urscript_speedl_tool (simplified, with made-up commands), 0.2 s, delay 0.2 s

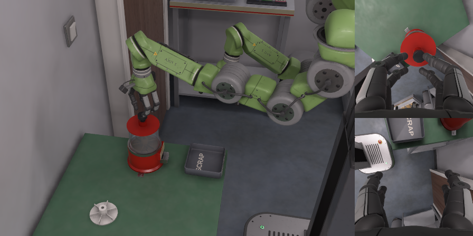R 158 1019 1337, -20 97 -10, -93 -16 33, 126, tips 18 -74 147, 18 74 147, -18 74 147, -18 -74 147. L -123 946 1164, 0 100 0, -64 0 77, 30, tips 18 26 146, 18 -20 146, -18 -20 146, -18 20 146. Base. Camera 1212, -1 65 76, 100 1 0

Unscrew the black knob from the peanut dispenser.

right: speedl(in_tool([0.000, 0.000, 0.000, 0.00, 0.00, 0.00]), a=5)
right: rq_move(0)
right: set_thumb([0.000, 0.000, 0.000])
right: set_index([0.000, 0.000, 0.000])
right: set_middle([0.000, 0.000, 0.000])
right: set_ring([0.000, 0.000, 0.000])
left: speedl(in_tool([0.007, 0.027, -0.002, 0.01, -0.01, 0.00]), a=5)
left: rq_move(191)
left: set_thumb([0.000, 0.000, 0.000])
left: set_index([0.000, 0.000, 0.000])
left: set_middle([0.000, 0.000, 0.000])
left: set_ring([0.000, 0.000, 0.000])
set_base([0.000, 0.000, 0.00])
